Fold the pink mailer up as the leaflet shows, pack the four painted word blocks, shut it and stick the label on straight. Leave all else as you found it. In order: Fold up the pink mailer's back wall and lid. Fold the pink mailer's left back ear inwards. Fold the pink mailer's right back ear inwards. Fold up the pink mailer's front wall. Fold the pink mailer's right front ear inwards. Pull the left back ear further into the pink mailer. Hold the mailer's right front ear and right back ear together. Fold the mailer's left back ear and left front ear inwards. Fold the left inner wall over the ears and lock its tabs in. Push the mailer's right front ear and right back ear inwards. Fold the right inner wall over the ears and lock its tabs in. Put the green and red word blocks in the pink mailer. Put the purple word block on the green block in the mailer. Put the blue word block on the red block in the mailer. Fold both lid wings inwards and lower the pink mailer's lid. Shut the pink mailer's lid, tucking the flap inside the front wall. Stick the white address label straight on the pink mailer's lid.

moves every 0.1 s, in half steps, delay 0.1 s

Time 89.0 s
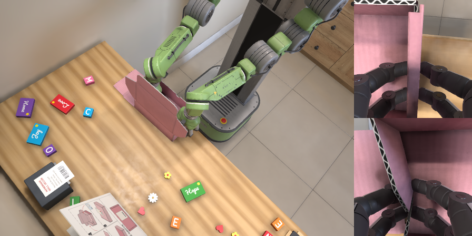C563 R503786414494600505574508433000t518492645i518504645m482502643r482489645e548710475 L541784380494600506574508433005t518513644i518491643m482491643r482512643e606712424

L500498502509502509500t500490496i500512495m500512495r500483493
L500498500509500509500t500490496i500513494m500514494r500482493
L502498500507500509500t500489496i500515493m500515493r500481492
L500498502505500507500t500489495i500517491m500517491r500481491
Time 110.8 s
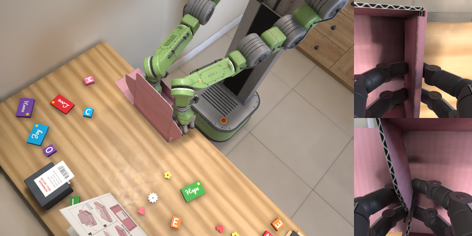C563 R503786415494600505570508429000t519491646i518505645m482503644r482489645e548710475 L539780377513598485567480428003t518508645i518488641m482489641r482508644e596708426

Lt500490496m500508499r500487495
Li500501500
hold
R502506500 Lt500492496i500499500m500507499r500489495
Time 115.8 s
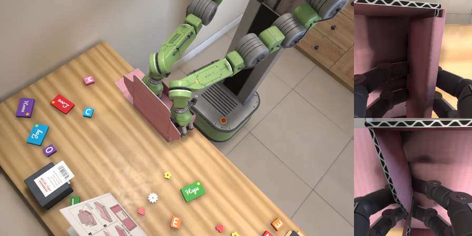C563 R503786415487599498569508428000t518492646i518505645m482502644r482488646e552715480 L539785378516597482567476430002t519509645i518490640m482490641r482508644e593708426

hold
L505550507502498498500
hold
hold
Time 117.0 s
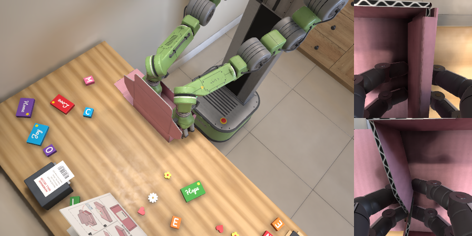C563 R503786414492600503570508429000t518492646i518505645m482502643r482489645e550712477 L539786378508599492568489428010t519513645i518486641m482486642r482513645e598710425

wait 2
Li500501499
Li500502499
L504498502m500502499
L506500501i500503499
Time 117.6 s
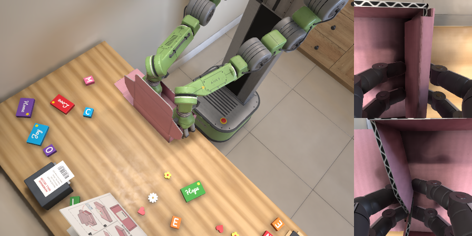C563 R503786414491600502570508429000t518492646i518505645m482502643r482489645e550712477 L540785378508599492568489428013t519514645i518484641m482485641r482513644e599710425

hold
hold
Li500503499m500502499
Lt500500501m500503500
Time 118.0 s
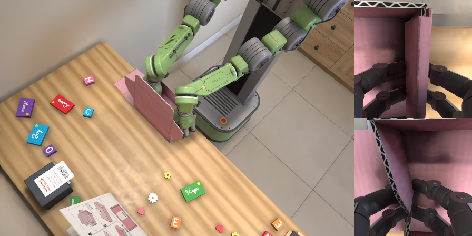C563 R503786414491600502570508429000t518492646i518505645m482502643r482489645e550712477 L540785378508599492568489428013t519514645i518485641m482485641r482513644e599711425

L502496502495500507500i500504499e515522508
L504490502486502518500
L506486503479502527500
L506482503477502531500
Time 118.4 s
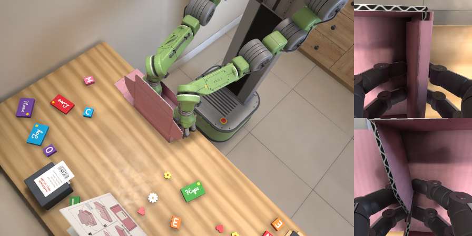C563 R503786414492600502570508429000t518492646i518505645m482502643r482489645e550712477 L540784377500599485569490428011t519514646i518486641m482487641r482513644e607719431

L506482503477502531500m500501499
L506484503477500531500
L504486504477500531500
L502484504477502529500
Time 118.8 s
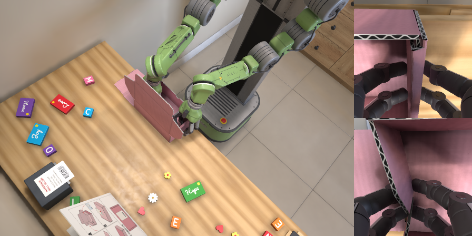C563 R503786414492600502570508429000t518492646i518505645m482502643r482489645e550712477 L540780378475591468570494429011t519514646i518486641m482487641r482513644e620731440

L504484502477502529500
L504484502475502531500m500499500
L504486502475502531500i500503498
L504486504475502531500
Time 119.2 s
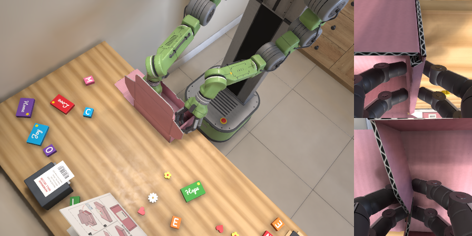C563 R503786414492600502570508429000t518492646i518505645m482502643r482489645e550712477 L540777378459579455570497429012t519514646i518486641m482487641r482513644e632739448

L502486504477502531500m500501500
L502488502477502531500m500503500
L504490502481500524500m500504500
hold
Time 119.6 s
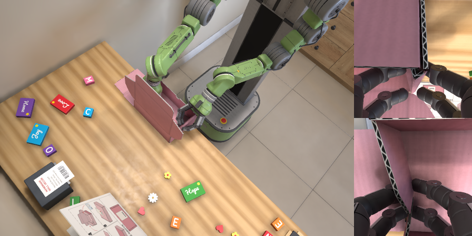C563 R503786414492600502570508429000t518492646i518505645m482502643r482489645e550712477 L540773378442559444570500428013t519514646i518485641m482489641r482513644e641744454

Li500505498m500503500
hold
Lt500502501i500491506m500494506r500500503
Rt502522488i499468479m499473482r499530483 Li500490506m500494506
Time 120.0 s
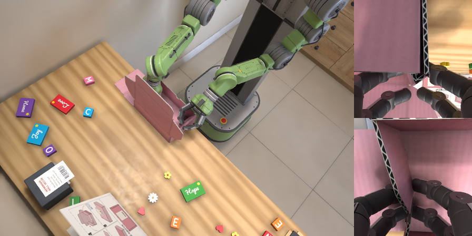C563 R503786414492600502570508429000t518492646i518505645m482502643r482489645e550712477 L540773378441557443570500429014t519514646i518484641m482491641r482513644e642745455

Ri499468479m499473482r499530483 L502502498m500497504r500498502
Ri499468479m499473482r499531482 Lm500503501r500495500
Lm500505500r500494499
Lm500505500r500494500
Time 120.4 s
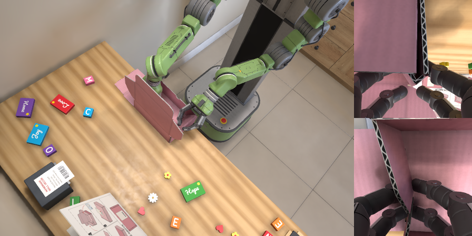C563 R503786414491600502570508429000t518492646i518505645m482502643r482489645e550712477 L541773377441558443570501429025t519516647i518474646m482487647r482510647e642745455

Lm500505500r500495500
Lm500505500r500496500
Lm500505500
L500500502t500490496i500513496m500512493r500487493
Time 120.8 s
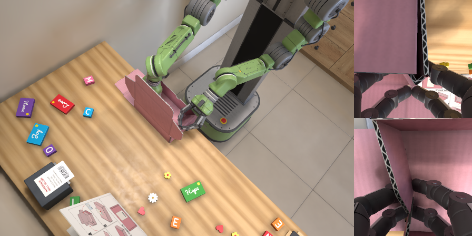C563 R503786414491600502570508429000t518492646i518505645m482502643r482489645e550712477 L541773377441558443570501429025t519516647i518474646m482492647r482506647e642745455

Lt500481491i500526490m500524485r500475484
Lt500477488i500535484m500532478r500466476
Lt500486493i500519493m500524486r500475485
Lt500485492m500527484r500474484
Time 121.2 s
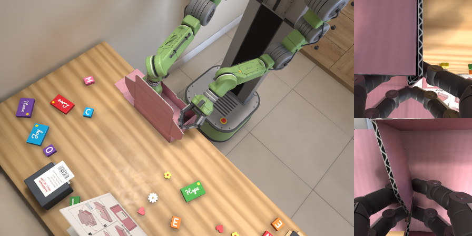C563 R503786414491600502570508429000t518492646i518505645m482502643r482489645e550712477 L541773377441558443570500428004t519509644i518488643m482493646r482503645e642745455

Lt500482490i500516493m500530481r500471481
L500498500t500480489i500519491m500533479r500468479
hold
L502498500
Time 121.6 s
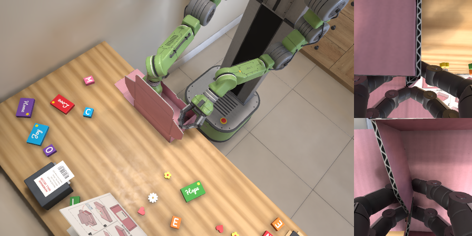C563 R503786414491600502570508429000t518492646i518505645m482502643r482489645e550712477 L541773377441558443570500428004t519508644i518488643m482492646r482502645e642745455

Lm500534478r500469478
hold
Li500520490
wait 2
Rt501523487i499468478m499473481r499530482
L500500500
Ri499468479m499473482r499530483 L502504500
L502510500
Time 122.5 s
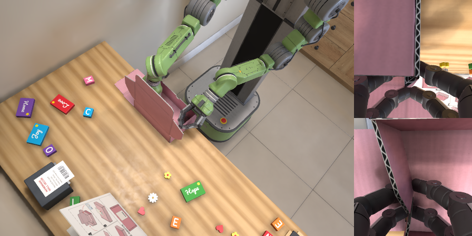C563 R503786414491600502570508429000t518492646i518505645m482502643r482489645e550712477 L541773377441557443570500428003t519508644i518488643m482492646r482502645e642745455

L502516500
L502522500
L502528500
L502532500
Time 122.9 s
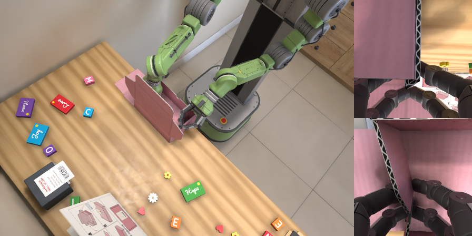C563 R503786414491600502570508429000t518492646i518505645m482502643r482489645e550712477 L541773377440556442570500428003t518508644i518488643m482492646r482502645e642745455

Lt500483491i500522489
hold
L502532500
hold
Lt500487493i500517492m500527485r500476485
L502526502t500495498i500506498m500510496r500491496
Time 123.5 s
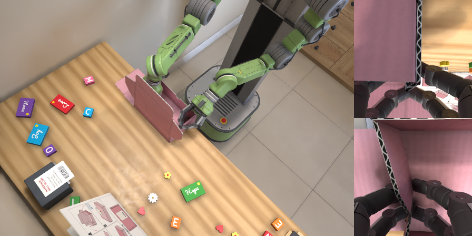C563 R503786414491600502570508429000t518492646i518505645m482502643r482489645e550712477 L541773377440555442570500428003t518508644i518488643m482492646r482502645e642745455

L502522502t500501500i500499500m500499500r500501500
L500514502504500496500t500501500i500499500m500499500r500501500
L500508502t500502500i500499500m500498500r500502500
L500500504t500502500i500499500m500497500r500502500
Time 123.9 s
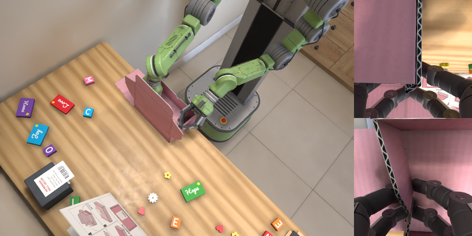C563 R503786414491600502570508429000t519492646i518505645m482502643r482489645e550712477 L541774377441557443570500428009t518510644i518485643m482491646r482504645e642745455

L498498502504500498500t500506500i500495500m500492500r500508500
L498500500513502492500t501509501i500491502m500488500r500517500
L498506496525504487500t501510502i500489503m500492501r500517501
L495508494531506486500t500504502i500490503r500510501
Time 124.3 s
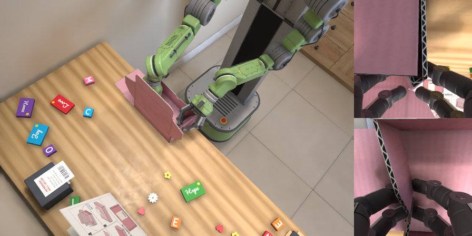C563 R503786414491600502570508429000t519492646i518505645m482502643r482489645e550712477 L540775377444567451569505428031t519521646i518474646m482480647r482520646e639743452

L495510494530508484500i500493502m500499500r500503501
L495508494530508484500i500496501r500499500
L495508494532506484500r500499500
L495508493532506484500
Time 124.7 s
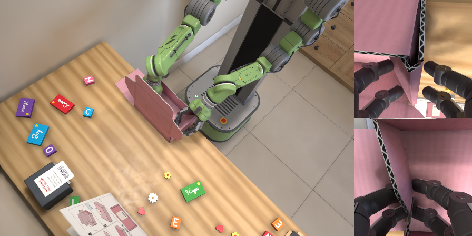C563 R503786414491600502570508429000t519492646i518505645m482502643r482489645e550712477 L539777376449580468566513426035t518520647i518468647m482480646r482520646e631737444

L495510493532506484500i500502500
L497510492532508484500i500503500
L497512494532508484500i500504499
L497512494532506484500
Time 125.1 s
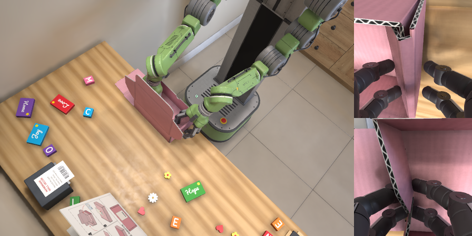C563 R503786414491600502570508429000t519492646i518505645m482502643r482489645e550712477 L539779376457590490564523427033t518520647i518471647m482478647r482520646e623729433

L495512493532506484500i500504499m500502500
L495512493530506484500i500504500m500503500
L495512493530506484500i500505500m500504500
L497512492530506484500i500505500
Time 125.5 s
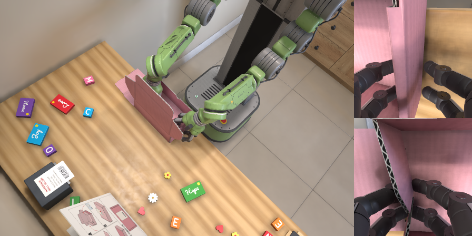C563 R503786414491600502570508429000t519492646i518505645m482502643r482489645e550712477 L538782375468593516564534431028t518520647i518476646m482478647r482520646e613718421

L497510492528506485500i500505500m500504499
L498504498519504490500i500503500m500504499
Lm500504499
L502498502
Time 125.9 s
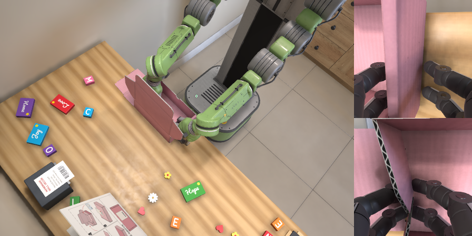C563 R503786414491600502570508429000t519492646i518505645m482502643r482489645e550712477 L537783374474593528565538434025t518520647i518479647m482480647r482520646e606707411

Lt500497500i500503500m500502499r500498500
Lt500495500i500505500m500501500r500495500
L502498500t500495500i500501500
Re498498498 Lt500495500i500499500r500495500e502508500
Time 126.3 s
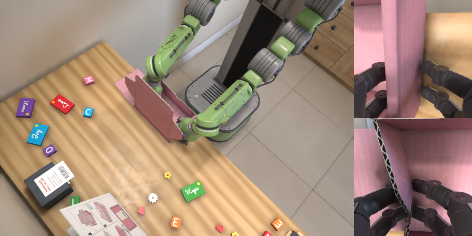C563 R503786414491600502570508429000t519492646i518505645m482502643r482489645e550712477 L537783374474593527565537434019t518516647i518481647m482480647r482516646e606708412

Lt500495500r500495500
Lt500495500r500495500
Lt501500500r500495500
Lm500501499r500495500
Lt500494498i500508498m500508498r500495498
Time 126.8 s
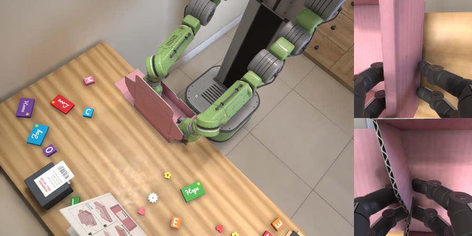C563 R503786414491600502570508429000t519492646i518505645m482502643r482489645e550712477 L538783374474593527565537433018t519513647i518479647m482479647r482512647e606709412

Lt500489496i500515495m500515495r500488494
Lt500486494i500520492m500520492r500482491
L500498504i500513495m500514495
hold
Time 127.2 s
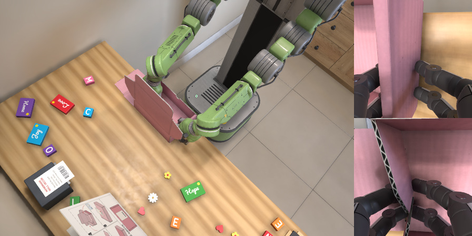C563 R503786414491600502570508429000t519492646i518505645m482502643r482489645e550712477 L538783374474593527565537433006t519508645i518486645m482486645r482508645e606709412

L500498502r500486493
L500500502m500513495
L502502502
L502504504
L502504504
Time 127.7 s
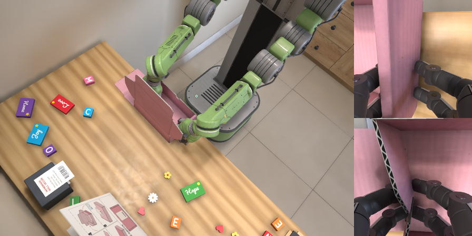C563 R503786414491600502570508429000t519492646i518505645m482502643r482489645e550712477 L538784373474593527565537433006t519508645i518486645m482486645r482507645e606709412

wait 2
Rt500512494i500483491m500486492r500516493
Rt500499500i500499500m500499500r500501500
Ri500501500m500501500r500499500
Rt500499500i500502500m500501500r500499500
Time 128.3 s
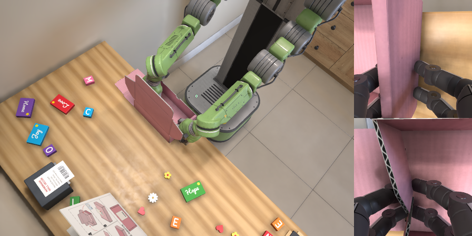C563 R503786414491600502570508429000t518490646i518505645m482503644r482488646e550712477 L538784373474593527565537433006t519508645i518486645m482486645r482507645e606709411

Rt500499500i500502500m500502500r500499500
Rt500498500i500503501m500502500r500498500
Rt500490500i500514501m500513501r500491500
Rt500488501i500517502m500514502r500490501
Rt500488501i500519502
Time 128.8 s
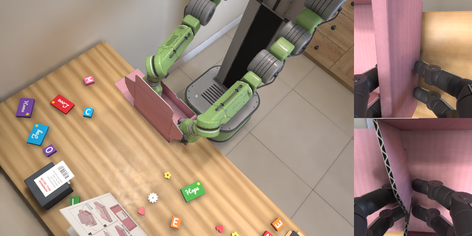C563 R503786414492600503570508429013t518483646i518511644m482513645r482479646e550712477 L538784373474593527565537433006t519508645i518486645m482486645r482507645e606709411

Ri500517503m500506502 Lr500487494
Rt500499500i500516503m500506502r500499500
Rt501500500i500507503m500503501r500501500
Rt500508498i500494500m500493498r500511497
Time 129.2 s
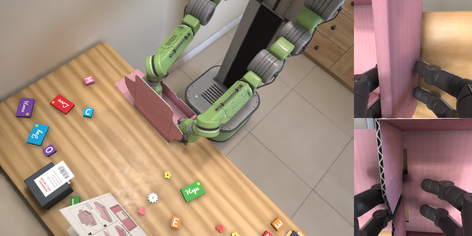C563 R503786415492600502570508429027t518476646i518519644m482517646r482476647e550712477 L538784373474593527565537433006t519508645i518486645m482486645r482507645e606709411

Rt500515495i500482495m500482493r500522492
R501484510494502501500t500520492i500475490m500474487r500529487
R496440521484502500500t500510496i500484494m500485493r500516493e513518545
R505404524478502502500t500509496i500487493m500483490r500518491e523522558
